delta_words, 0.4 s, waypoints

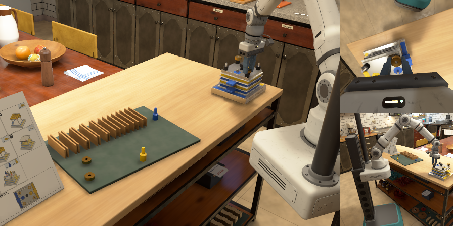R 361 636 1584, -1 100 -1, -76 -1 -65, 27. Base. Camera 775, 3 48 88, 100 -5 0

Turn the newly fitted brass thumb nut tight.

R left 1 near 1 cw 12 open 15
